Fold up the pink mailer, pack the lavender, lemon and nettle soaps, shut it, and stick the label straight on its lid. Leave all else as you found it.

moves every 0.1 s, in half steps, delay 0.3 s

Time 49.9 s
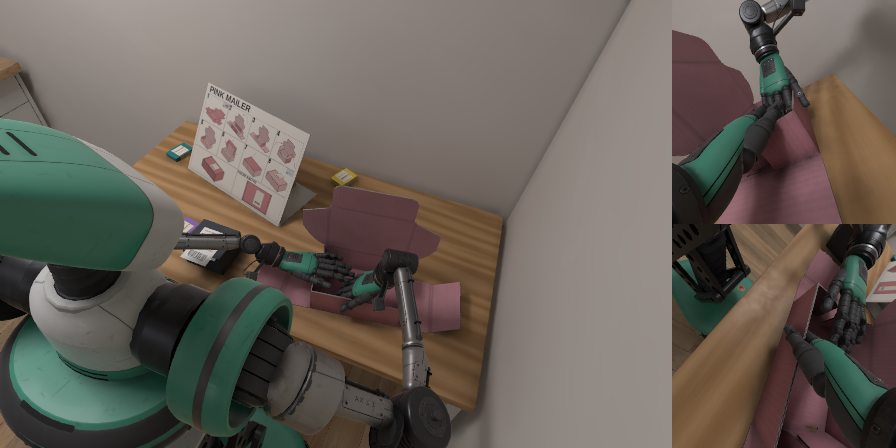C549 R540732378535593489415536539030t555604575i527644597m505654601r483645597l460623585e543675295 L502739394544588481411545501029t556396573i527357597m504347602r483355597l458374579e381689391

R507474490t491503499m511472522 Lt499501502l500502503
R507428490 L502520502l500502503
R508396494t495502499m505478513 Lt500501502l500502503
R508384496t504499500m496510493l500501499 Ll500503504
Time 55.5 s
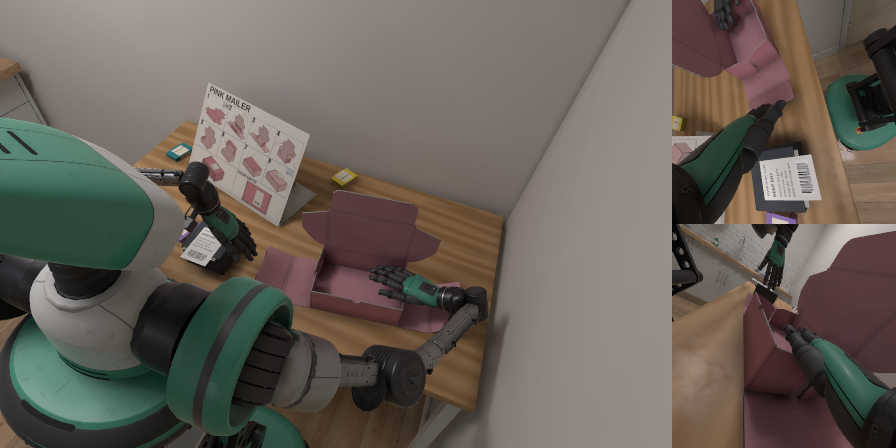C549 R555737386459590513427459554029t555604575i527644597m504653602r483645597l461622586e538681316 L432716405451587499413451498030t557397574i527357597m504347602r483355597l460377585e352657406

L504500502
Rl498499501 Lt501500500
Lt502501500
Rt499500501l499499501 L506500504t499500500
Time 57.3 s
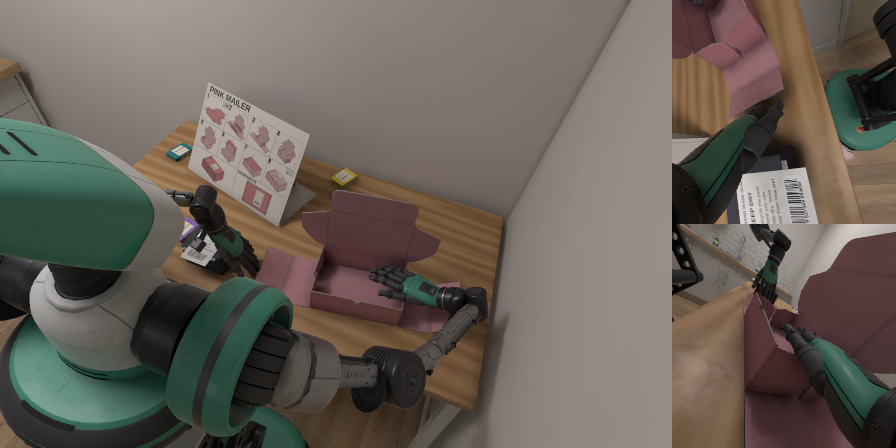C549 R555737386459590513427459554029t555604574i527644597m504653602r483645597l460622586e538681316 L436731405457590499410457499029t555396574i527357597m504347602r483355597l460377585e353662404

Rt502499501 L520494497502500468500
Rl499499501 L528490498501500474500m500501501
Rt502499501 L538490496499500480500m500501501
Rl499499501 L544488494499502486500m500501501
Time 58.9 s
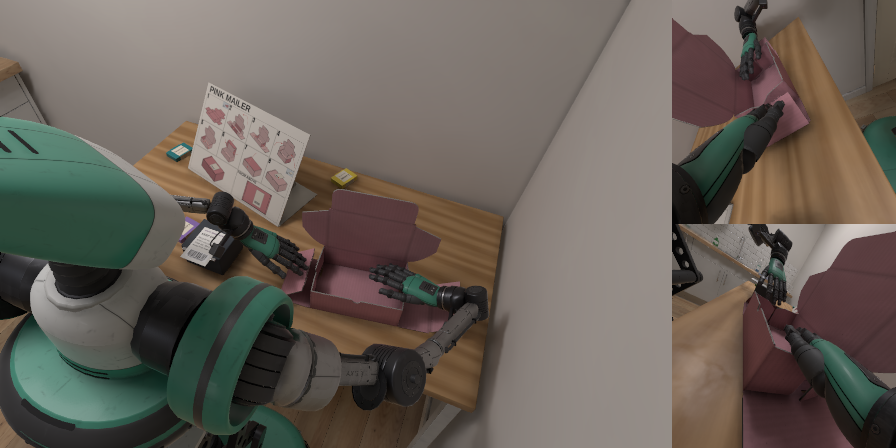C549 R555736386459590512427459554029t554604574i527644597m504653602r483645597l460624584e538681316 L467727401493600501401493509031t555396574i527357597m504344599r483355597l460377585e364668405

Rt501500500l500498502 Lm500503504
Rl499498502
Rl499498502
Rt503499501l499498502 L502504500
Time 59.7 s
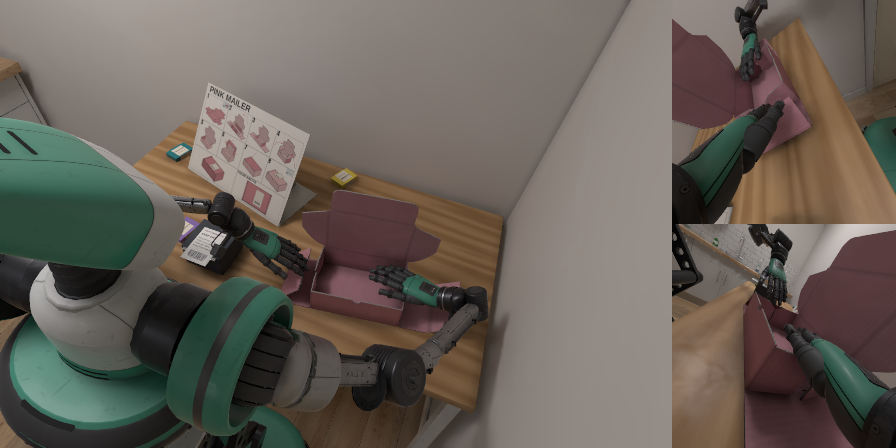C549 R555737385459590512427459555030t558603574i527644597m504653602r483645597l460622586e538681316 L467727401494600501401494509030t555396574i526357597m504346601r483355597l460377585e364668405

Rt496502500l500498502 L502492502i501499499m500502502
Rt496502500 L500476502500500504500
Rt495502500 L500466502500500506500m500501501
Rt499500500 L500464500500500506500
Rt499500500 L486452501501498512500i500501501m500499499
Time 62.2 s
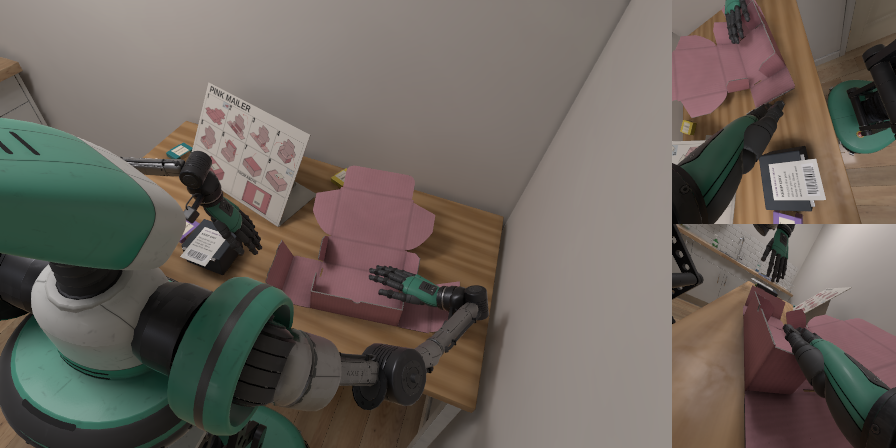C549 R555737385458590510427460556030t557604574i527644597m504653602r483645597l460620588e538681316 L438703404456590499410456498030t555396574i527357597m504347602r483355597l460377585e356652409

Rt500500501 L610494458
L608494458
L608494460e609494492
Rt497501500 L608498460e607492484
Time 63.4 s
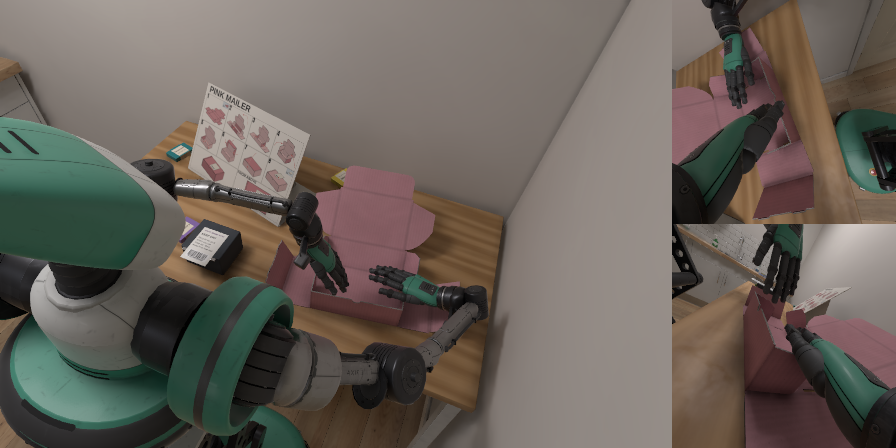C549 R555737385458590510427460556028t554605573i527644597m504653602r483645597l460620588e538681317 L498713383455589499411455498030t555396574i527357597m504347602r483355597l460377585e418658400

Rt500499501 L540550496
Rt501499501 L534538502
L530528510
Rt500500501 L525524511i502499499
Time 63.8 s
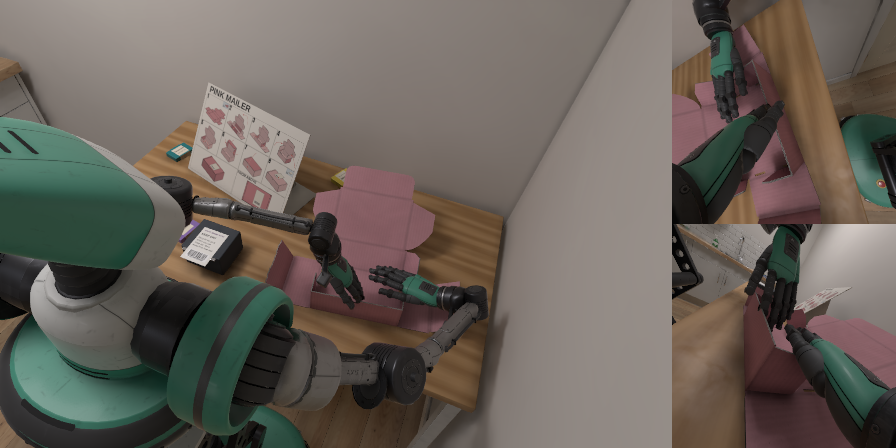C549 R555737385458590510427460556028t554605574i527644597m504653602r483645597l460620588e538681317 L508724381456590499410456498030t555396574i525357597m504347602r483355597l460377585e426661391

L519524513
Rt500500501 L511526511
L504528508i499501500
Rt501499501 L496530508498500500500
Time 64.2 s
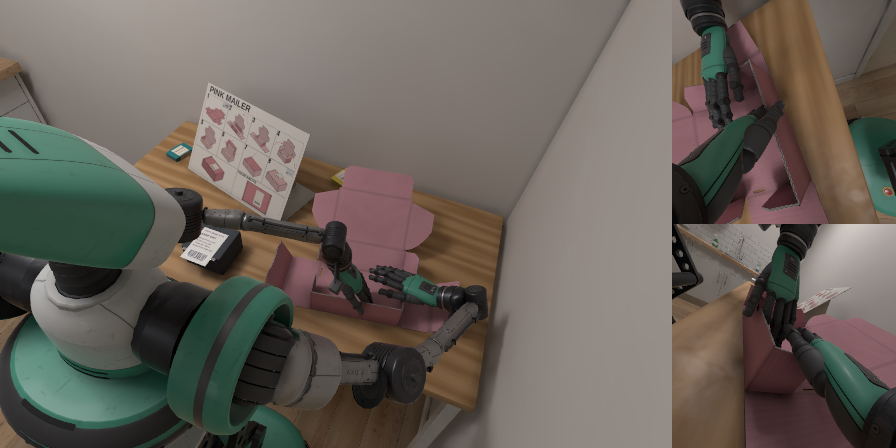C549 R555737385458590510427460556029t556604574i527644597m504653602r483645597l460621588e538681317 L513730382456590499410456498030t555396574i527356597m504347602r483355597l460377585e431662386

R500514498t498500501 L492534508
R500494500
R504466498500500500500
R511432491498500496500 Lt499499500i500500501m499502503
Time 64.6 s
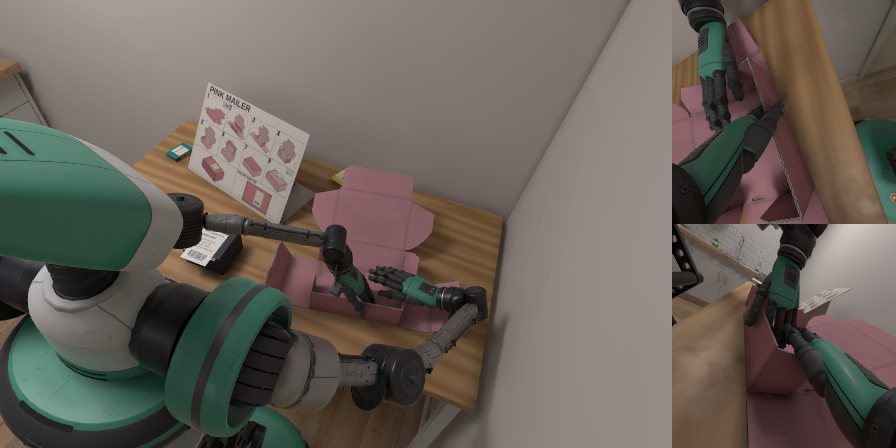C549 R555737385458590510427460555030t557604574i527644597m504653602r483645597l460621588e538681317 L513733383460592499408460499030t556396574i527357597m505345600r483355597l460377585e429664387

R515422485495498488500t500500499 Lt499500500
R523434483491496475500
R533452486488494469500 L494522506t497499501
R535462488486492467500 Lm500502503
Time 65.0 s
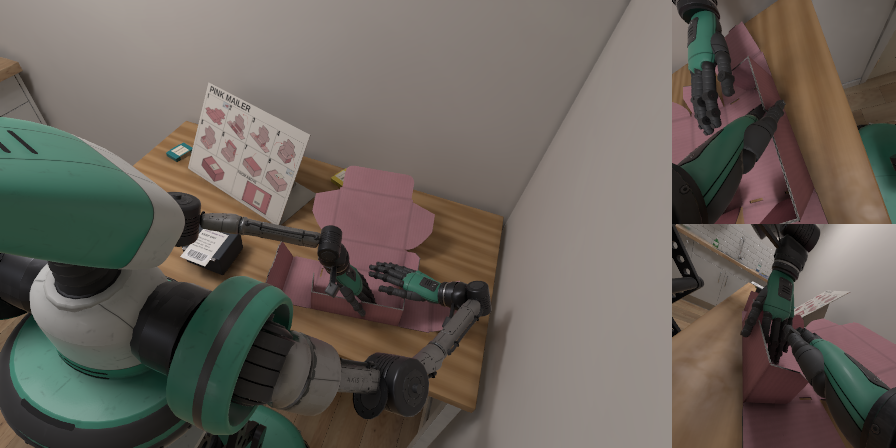C549 R555727383461592508426463556030t555604575i527644597m504653602r483645597l460621588e540680308 L514734383463593500407463499030t558397574i526357597m504346601r483355597l460377585e428665388

R535466488486492465500 Lt496498501
R537466486486494465500 Lt497499500i500500499m500502502
R537466484486494465500 Lt498499500m501502502
R537468486486494465500
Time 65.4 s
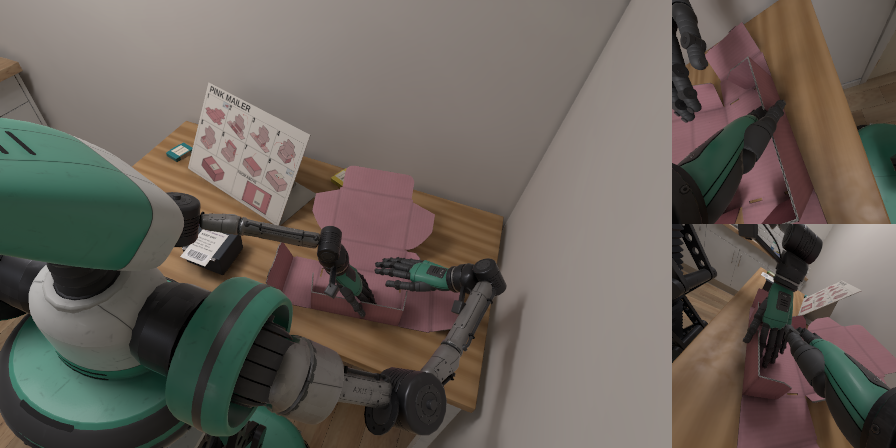C549 R562716379484599499417487554030t555604574i527644597m504653602r483645597l460621588e545673303 L514734383463593500407463499031t558397574i526357597m504346601r483355597l460377585e428665388

R535468488486494465500 Lt497499501m502503503
R535470488486492465500 Lt497499501
R543476484486492465500 Li500500501m502503503
R559490481488494469500 Lt496499501m502503504
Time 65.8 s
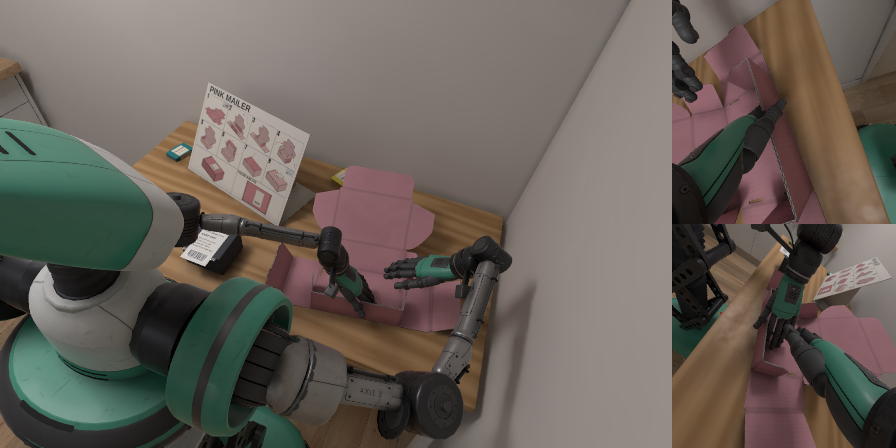C549 R570708375511599488415516551030t555604574i527644597m504653602r483645597l460621588e549667300 L514734383463593500407463499030t558397574i526357596m503346601r483355597l460377585e428665388

R569516482489496475500 Lt495499501
R565556488495498488500 Lt494498501m502504505
R546592495 Lt494498501
R524608499500500500500 Li500500499
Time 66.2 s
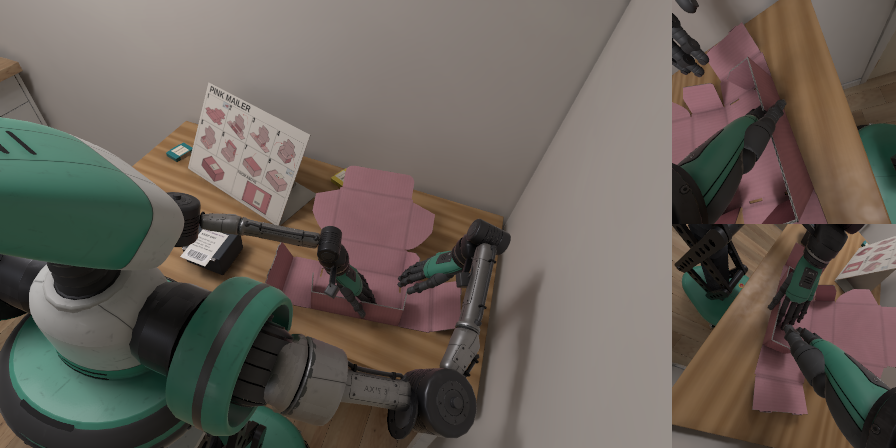C549 R580704370535591480420540544030t555604574i527644597m504653602r483645597l460621588e551662299 L514734383463593500407463499031t558397574i526357597m504346601r483355597l460377585e428665388

R508600502 Lt496499500
R498572504 Lt494498500
R498544504 Lt496498500
R504530502 Lt496499500m503504504
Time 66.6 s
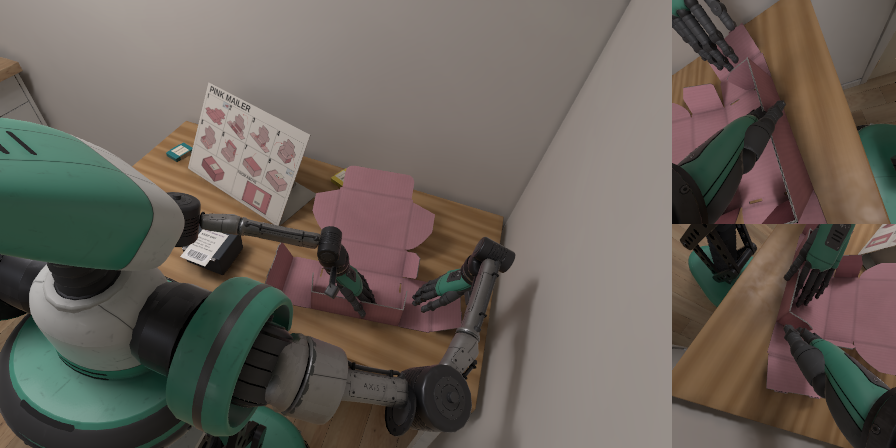C549 R588722369538590478421544543030t555604574i527644597m504653602r482645597l460621588e548668302 L514734383463593500407463499030t556397575i526357597m503346601r483355597l460377585e428665388

R508522500 Lt495498500i500500501
Rm500499502 Lt494498500m504504505
R506512502m500499502l500500499
Rm500499502
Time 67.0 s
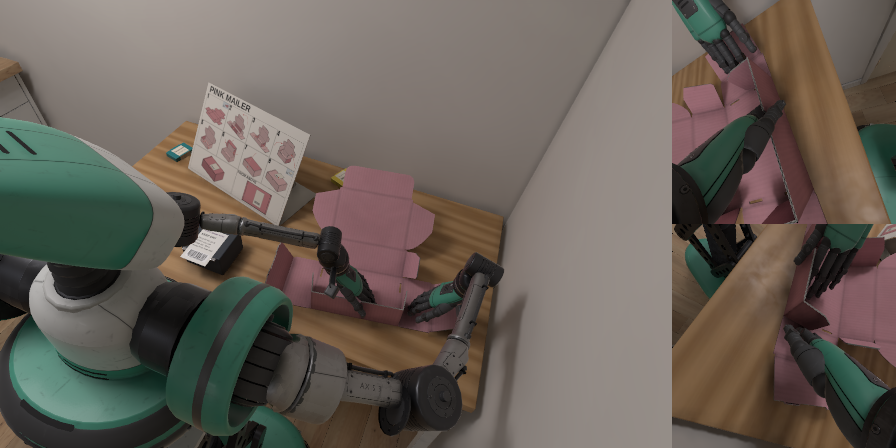C549 R588730369538590479421544544030t555604574i527644597m504654600r482645597l460621587e547670302 L514734383463593500407463499031t559397574i526357596m503346601r483355597l460377585e428665388

Rm500498503l500500499 Lt496499500
R502512502m499497504l500503496 Lt495499501i500500499
R502516502
R498518500496502496500 L490522507t495499501m503505506
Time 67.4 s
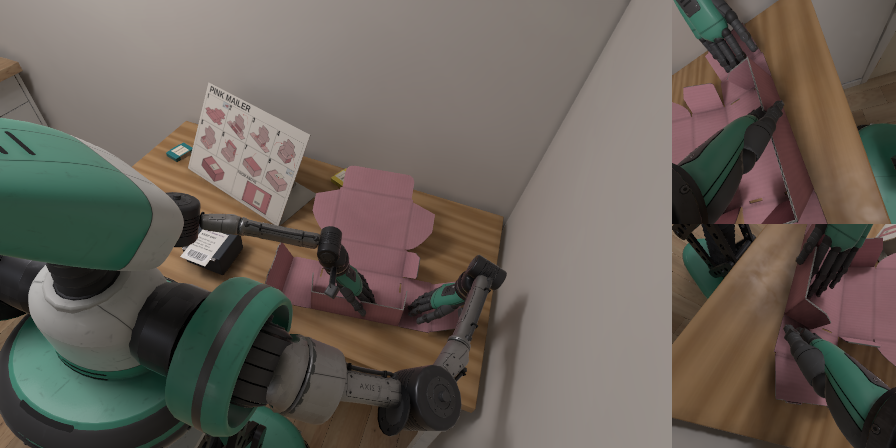C549 R588730369537591480421542544031t555604574i527644597m505655600r482645597l461619589e547670302 L514734383463593500407463499029t555396574i526357597m504346601r483355597l460377585e428665388

R487516489494506496500m499496504 L481522511499506516500
R477516481494510496500 L475522517499512516500m503505505
R471516474494512496500m501497504 L469520518497514518500i500500501m504505505
R467516472492512496500e504486458 L467518518497512516500e498496506
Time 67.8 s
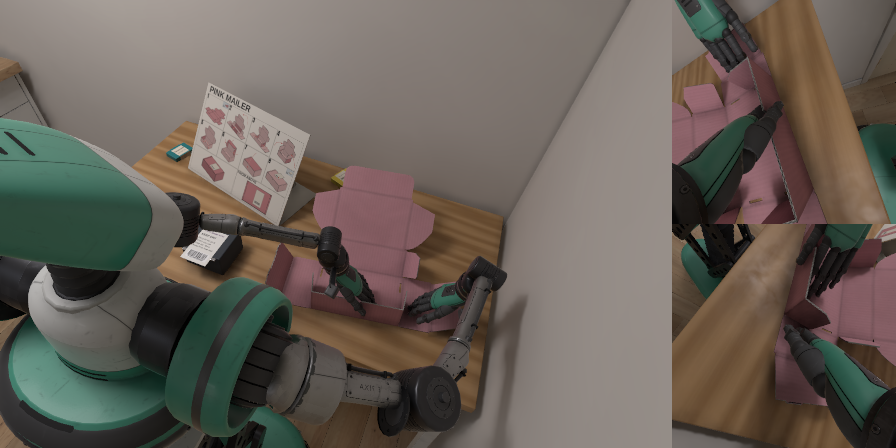C549 R588730368537591481421541545031t555604574i527644597m504655600r482645597l461620589e547670300 L514734383463593500407463499029t553396574i526357596m504345601r483355597l460377585e427665388

R465514472490512495500m504497504 L469516516497512514500m506509510
R465514474490510497500m507497503 L471514516497514514500t497499500m507513515
R467514472490508497500m509498503 L473514515497514514500t498499500m507514517
R469512472490510497500m511497504 L475514513499514514500m508515517
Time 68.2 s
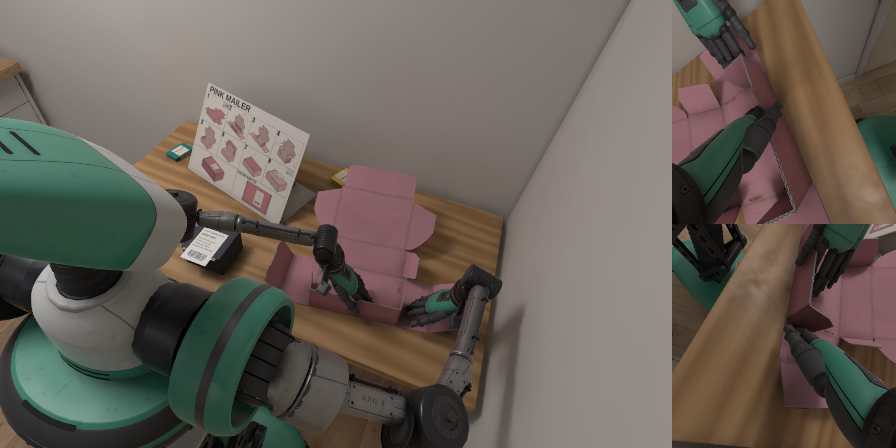C549 R582731364534591478426541554030t555604574i527644597m496654601r482645597l461621588e548667291 L510735386462592505408462507032t552395575i526357597m502340593r483355597l460377585e424665392

R467512472490510497500m513496505 L475514513499514514500t499499500i500500499m508516518
R467512472490508497500m514495506l499502497 L473516513497514514500t501500500
R466512470490508497500m515495507 L473516513497514514500m509517518
R466510470490508497500m516495506 L475516513499514514500t499500500m509518519
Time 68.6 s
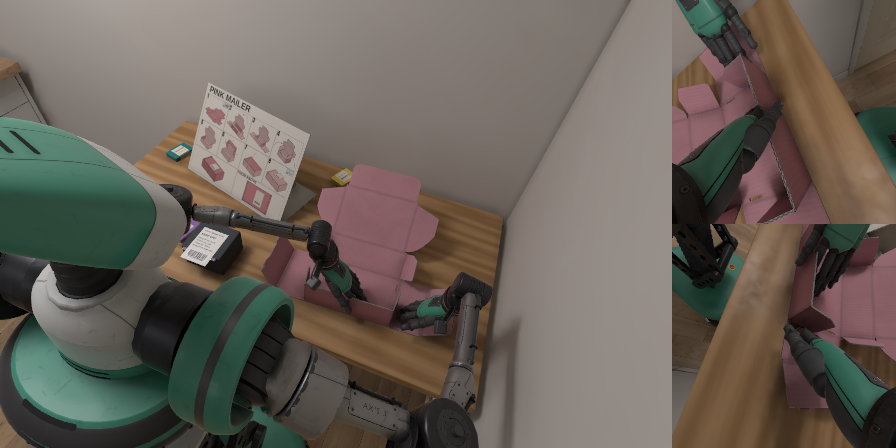C549 R576731359532591474432541561030t555604574i527644597m495655599r482645597l461621588e548663284 L506734388462592508409461515031t553395575i526357597m502341595r483355597l460377585e421665394

R466510470490508497500m516494507 L475516513499514516500t499500500m510519520
R464512470490508499500m516493508 L475516513499514516500t497499500i500500501m510518518
R464512470490508499500m516493508 L475516513501514516500m508519519
R461510472490508499500m517493508 L475516513501514516500t497499500m508520519
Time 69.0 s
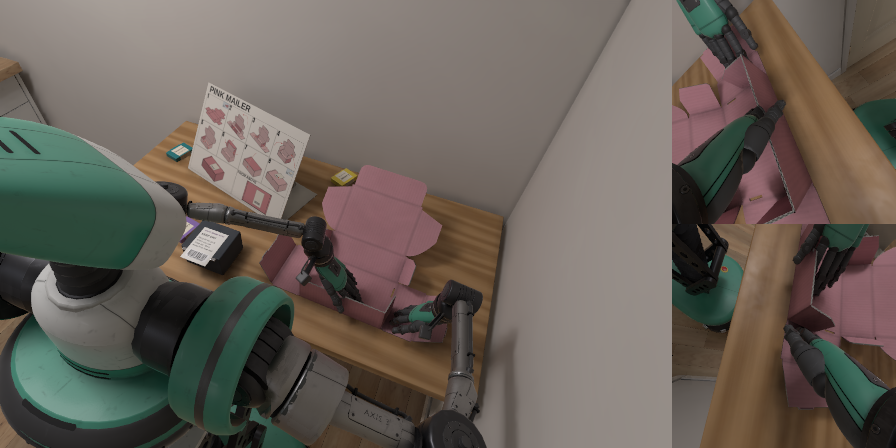C549 R570731355530591472438541567031t555604574i527644597m498655599r482645597l461620588e548657278 L503735390464593512411462524032t557397574i526357596m503342596r483355597l460377585e417665396

R459510472490506499500m517491509 L473516515501514516500t496498500m507520520
R465510474490504499500m516491509 L477516513501512516500m507521520
Rm514491508 L481518509501508516500t495498500m507522520
R491510489m512491509 Li500500499m507523521
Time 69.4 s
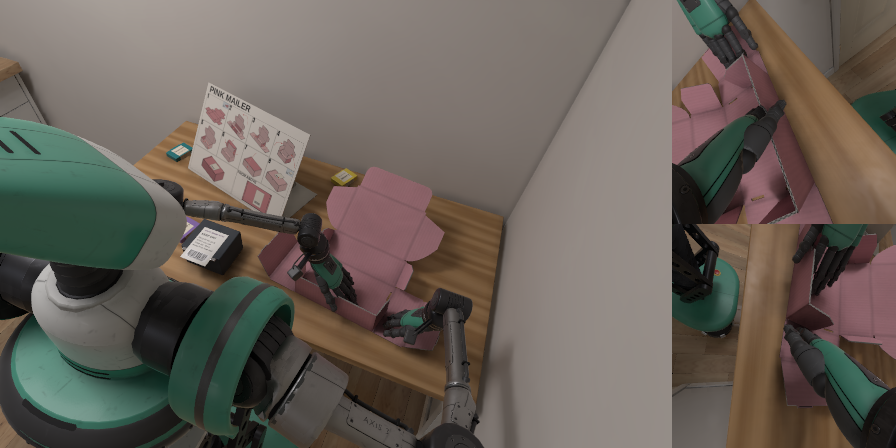C549 R564731351526591469445540573031t555604574i527644597m504656599r482645597l461620588e546656272 L500734392465593515413462532032t558397574i526357597m505343597r483355597l460377585e415665398

Rm510490509 Lt494498500m507524521
Rm510490510 Lt494498500m507524521
Rm509490509 L492518504501498518500m507525522
Rm508489510 L498518502501494518500t495498500
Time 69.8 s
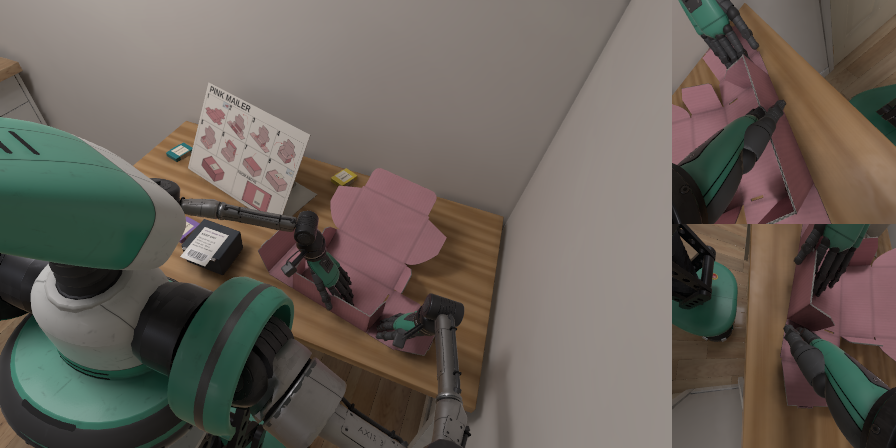C549 R561731349525592468447540575031t555604574i527644597m509656599r482645597l461620588e545658270 L499734393467593516414463536031t557397574i526357597m505344598r483355597l460377585e414665399

R499500490 L502518500503492518500m506526522
R509478484m507489511 L502518502503492518500
R528464494494494502500m505490509 L498520506t493497500
R557468519506490508500m499497503 Lm503521517
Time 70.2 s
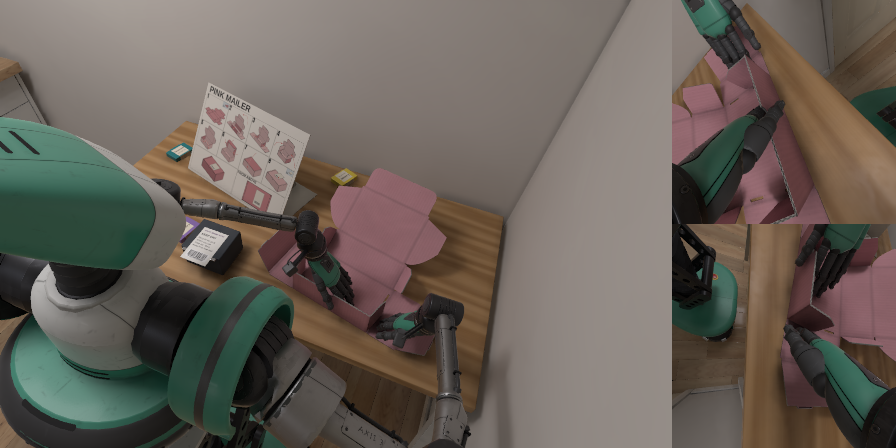C549 R560731349525592468447540575030t555604574i527644597m509654601r482645597l460621588e545658270 L500734393467593515413464534030t557397574i526357596m506346601r483355597l460377585e415665398

R572482540515488515500m494504497 L492524508503498520500m502520516
R570494544517488515500m493507494e529472548 Lt491497500m501519515
R564498540515490513500m492508492
R562498535515492513500 Lm500518514
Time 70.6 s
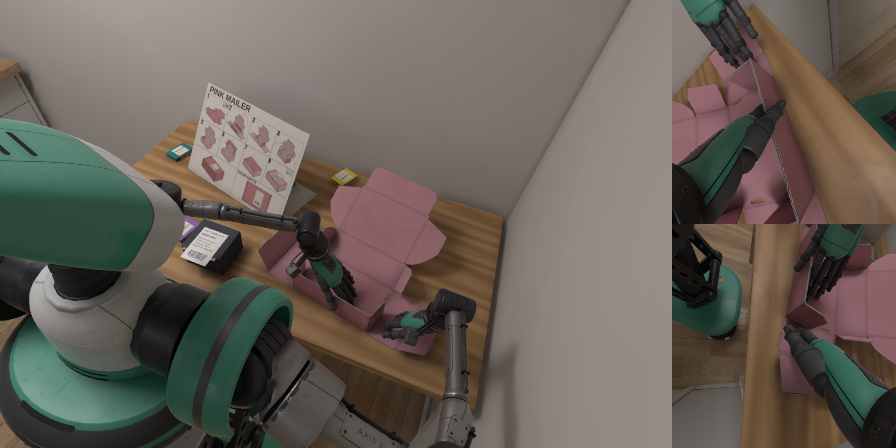C549 R568725350523593471442536572025t555604574i527643597m514644610r482645597l460621588e547655273 L501734392467593514412464532029t558397574i526357596m508350605r483355597l460377585e415665398

R553504549511492511500m497503497e493568558 Lm500516514
R541514564508494506500e488588581 Lt493497499m500516513
R526514576504496502500e487566585 Lm499515513
R492498568
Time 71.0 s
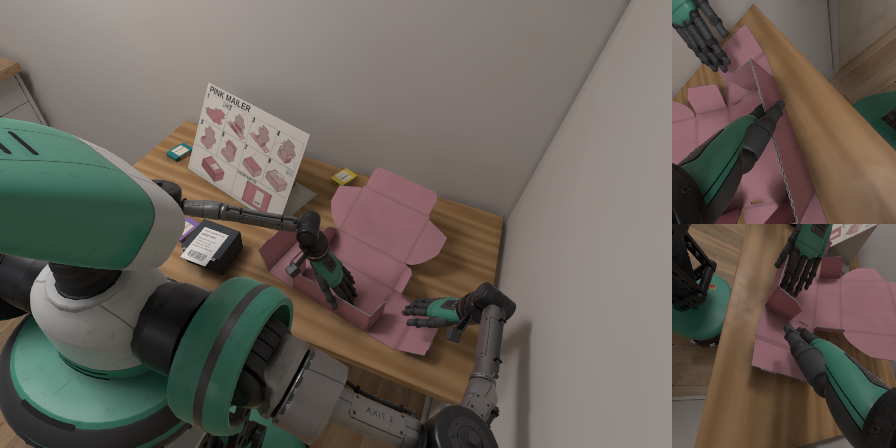C549 R581724358514598484434522572029t555604574i527644597m505653602r482645597l460621588e549659284 L501734392467593514412465533028t555396575i526357596m507350606r483355597l460377585e415665398

R457482554 Lt494498499m499514512
R442476537498500496500
R444480529496500496500 Lm498513512
R450484537490500491500 Lt493498500m498513511
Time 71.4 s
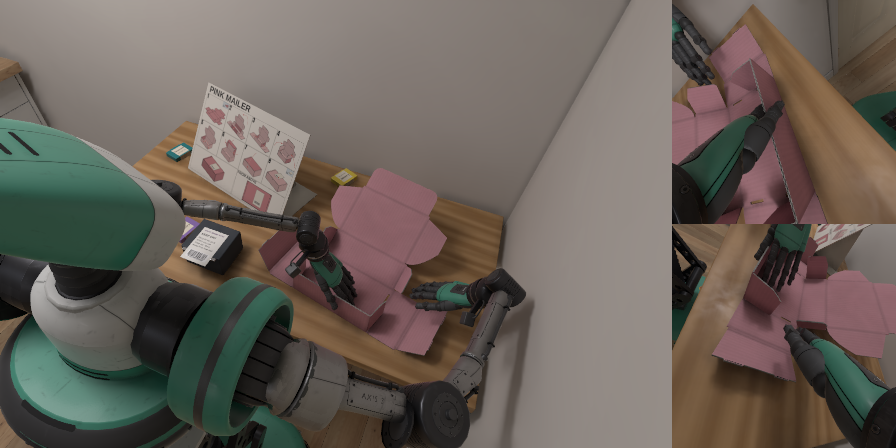C549 R582724372513598486431519570030t555604574i527644597m505653602r482645597l460621588e548668296 L501734392467594514412465533028t555396574i526357596m506350605r483355597l460377585e415666398

R455490548487500487500 Lt493498500
R461498558483500485500 Lm498512511
R467508560479500481500 Lm497511510
R473522561477500479500
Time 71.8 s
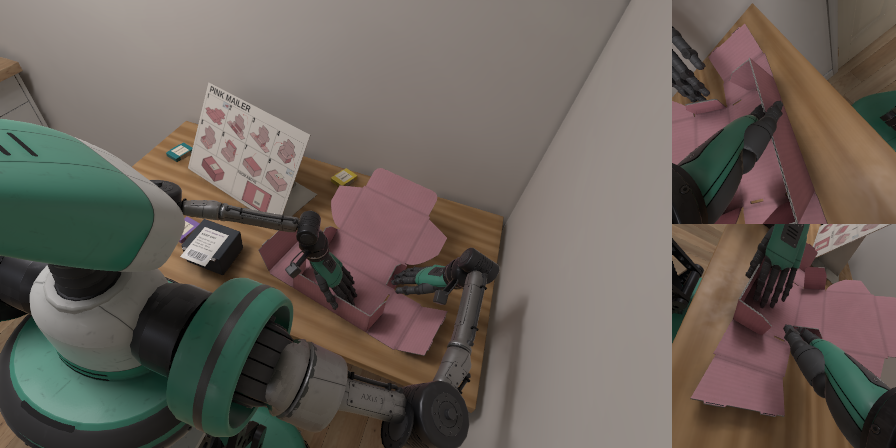C549 R570720379519597481433526569030t555604574i527643597m505653602r482645597l460621588e548669299 L501734392467593514413464533027t553395574i526357596m506349605r483355597l460377585e415666398

R481532555479498481500m499501499 Lm497510510
R492524536489498487500 Lm497510509
R499512514496500496500 Lt495498500m497510509
Lm497510509
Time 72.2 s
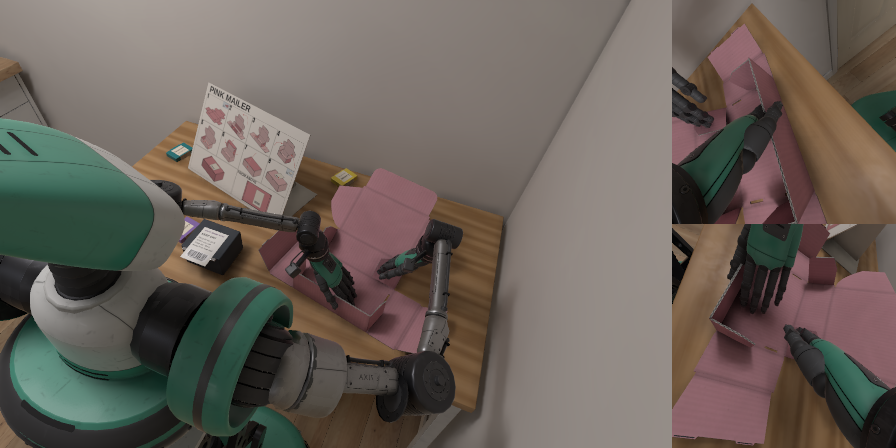C549 R563722390532589467438546564030t555604574i527643597m505653602r483645597l460621588e544672315 L501734392467593514413464533027t552395574i526357596m505349604r483355597l460377585e415666398

R504498496502500502500 Lm497509509
R499472476511500513500 Lt497500500
R497446452521500521500m501500500 Lm498509509
R502438432523500523500m501499500l500500499 Lt497500501m497508508
